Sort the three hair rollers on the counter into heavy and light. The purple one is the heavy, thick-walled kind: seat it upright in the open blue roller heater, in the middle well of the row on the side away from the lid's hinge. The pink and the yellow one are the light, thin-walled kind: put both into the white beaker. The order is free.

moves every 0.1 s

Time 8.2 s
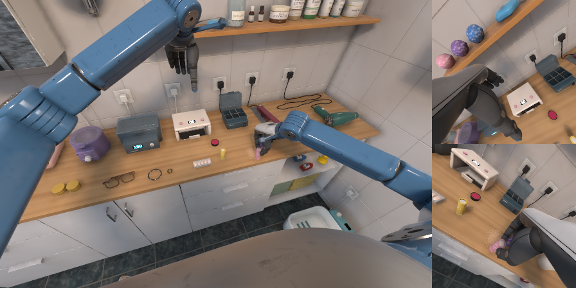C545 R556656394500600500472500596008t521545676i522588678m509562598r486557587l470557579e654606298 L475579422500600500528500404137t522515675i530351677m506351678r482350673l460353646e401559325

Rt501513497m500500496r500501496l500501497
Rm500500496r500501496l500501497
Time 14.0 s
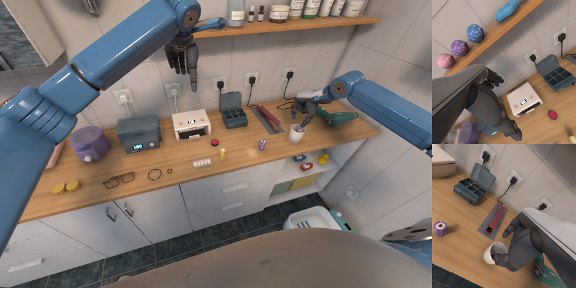C545 R604635426501600500472500596032t521529676i522604678m509562602r486557591l469556582e663584298 L475579422500600500528500404137t522515675i530351677m506351678r482350673l460353646e401559325

R451499480m500500503r500500503
R451501480500500501500l500500501
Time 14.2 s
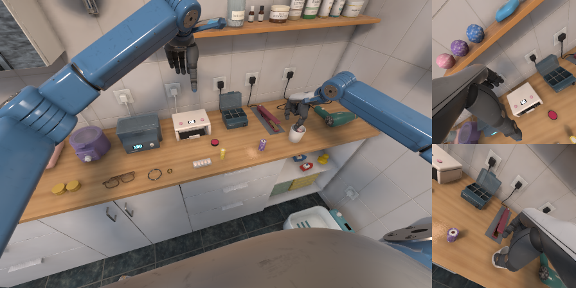C545 R594635422501600500472500596032t521529676i522604678m509561604r486557593l470555584e662587299 L475579422500600500528500404137t522515675i530351677m506351678r482350673l460353646e401559325

R450502480
R451504480
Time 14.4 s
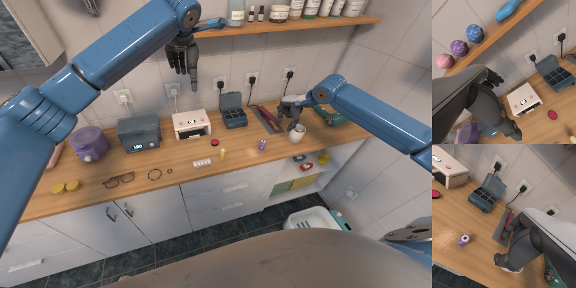C545 R584636418500600501472499596032t521529676i522604678m509562605r486557594l469555584e660590300 L475579422500600500528500404137t522515675i530351677m506351678r482350673l460353646e401559325

R452508480
R457512482
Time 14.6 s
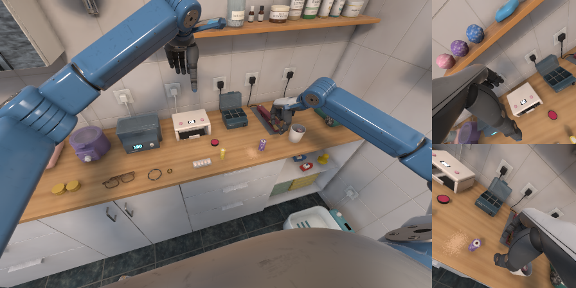C545 R575637414500600501472499596032t521529676i522604678m509562605r486557594l469555584e657595303 L475579422500600500528500404137t522515675i530351677m506351678r482350673l460353646e401559325

R464515485
R475515489
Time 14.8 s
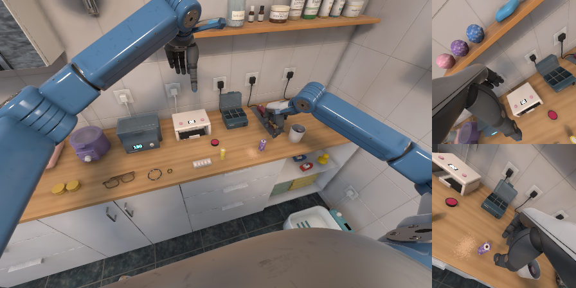C545 R567641411500600500472500596032t521529676i522604678m509562605r486557594l469555584e654600304 L475579422500600500528500404137t522515675i530351677m506351678r482350673l460353646e401559325

R484513493
R493507496
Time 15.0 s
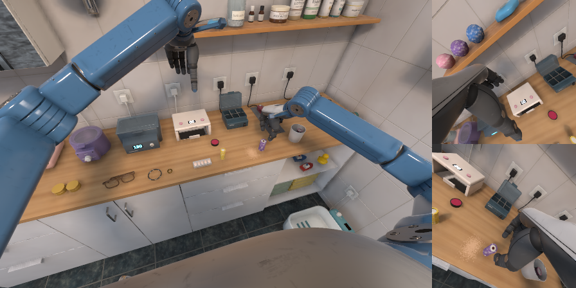C545 R564644410500600500472500596032t521529676i522604678m509562605r486557594l469555584e652603305 L475579422500600500528500404137t522515675i530351677m506351678r482350673l460353646e401559325

hold
hold
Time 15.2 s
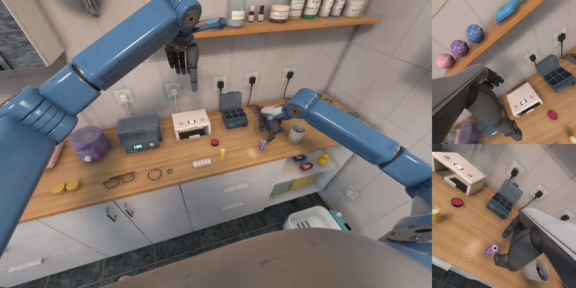C545 R563645410500600500472500596032t521529676i522604678m509562605r486557594l469555584e652603305 L475579422500600500528500404137t522515675i530351677m506351678r482350673l460353646e401559325

R498504498t500502500i499499500
R497510497t500501500
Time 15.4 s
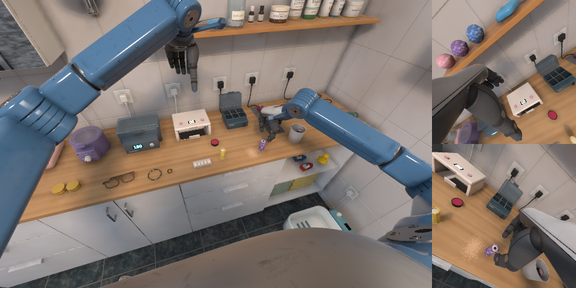C545 R563645410500600500472500596032t521529676i522604678m509562605r486557594l469555584e652603305 L475579422500600500528500404137t522515675i530351677m506351678r482350673l460353646e401559325

R497517497t500504499i500496499m500500499r500500499l501500499
R499519498t500501500i500498500m500500501r499500500l501500500
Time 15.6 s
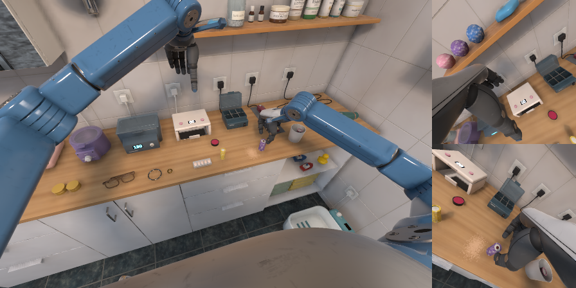C545 R563649409500600500472500596030t521531676i521603678m509562605r486557594l470555584e651605304 L475579422500600500528500404137t522515675i530351677m506351678r482350673l460353646e401559325

R499520498
R500518498t500504500i500496500m500500499r500500499l500500499
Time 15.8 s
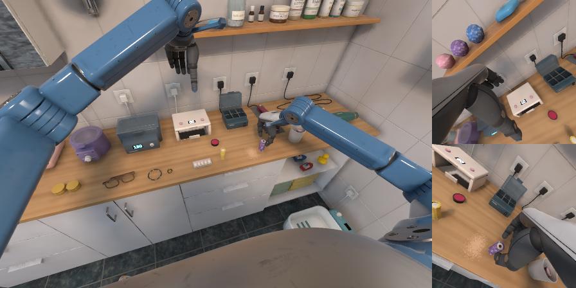C545 R563653409500600500472500596029t521531676i521602678m509562605r485557594l470555584e651606303 L475579422500600500528500404137t522515675i530351677m506351678r482350673l460353646e401559325

R499514498t500500501i500499500m499500500r501500500l500500501
R500509498t500501500i500498500
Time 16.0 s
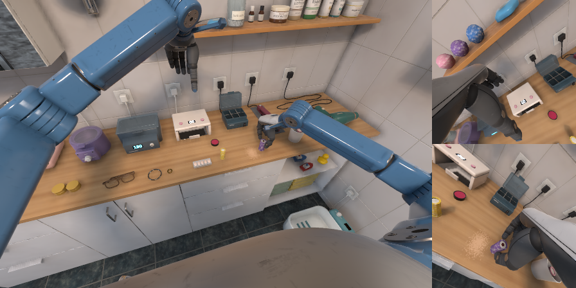C545 R562657409500600500472500596026t522534676i522600678m509562604r486557593l470555584e651608302 L475579422500600500528500404137t522515675i530351677m506351678r482350673l460353646e401559325

R499504499i499500500m500500501r500500501l500500501
hold
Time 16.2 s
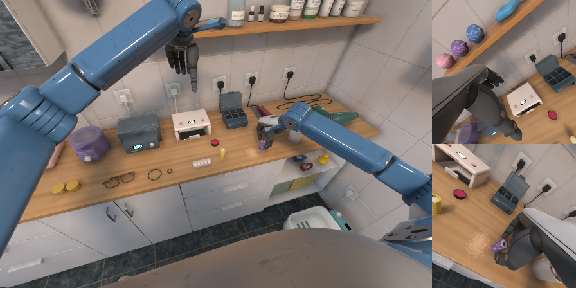C545 R563658409500600500472500596026t521533677i522600678m509562605r486557594l470555585e651608302 L475579422500600500528500404137t522515675i530351677m506351678r482350673l460353646e401559325

R499499499
hold
Rt500501500i501498500
R501498499t500504500i501495500
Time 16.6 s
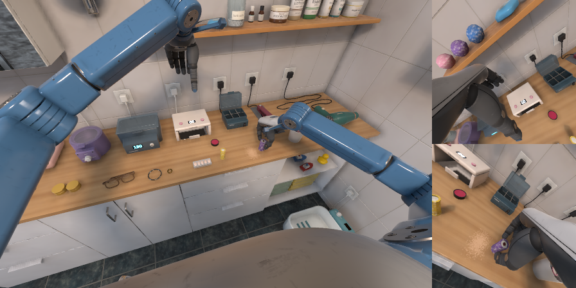C545 R562658409500600500472500596026t521533676i521600678m509562605r486557594l469555585e651608302 L475579422500600500528500404137t522515675i530351677m506351678r482350673l460353646e401559325

R502498499t500508500i500491500
Rt500510500i500490500e500498503
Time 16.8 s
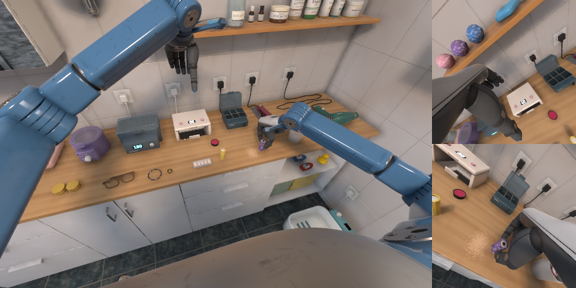C545 R563658409500600500472500596020t522537676i522596678m509562605r486557594l469555585e651608302 L475579422500600500528500404137t522515675i530351677m506351678r482350673l460353646e401559325

Rt499510500i500490500
Rt500501499i500497499r500500499l501500499
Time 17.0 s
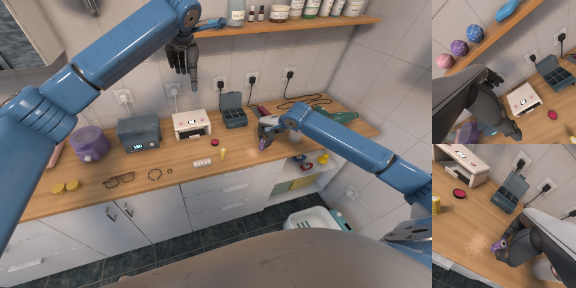C545 R563658409500600500472500596013t521542677i522591679m509562605r486557594l469555585e651607302 L475579422500600500528500404137t522515675i530351677m506351678r482350673l460353646e401559325

Rt501505498i501493497m500500497r500501497l501501497
Rt502510497i502489496m500499495r500500496l501501496
